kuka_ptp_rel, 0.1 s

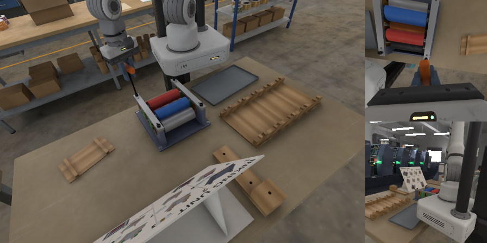R joints 52 11 133 0 36 -77, 278 -284 199, -1 0 -100, 42 -91 0, 17. Torso joints 603. Base. Camera 893 -272 552, -66 17 -73, 35 93 -9

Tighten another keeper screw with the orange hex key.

PTP_REL {A1 0.02, A2 -0.03, A3 -0.01, A4 0.05, A5 0.05, A6 3.12}
GRIP(0.0)
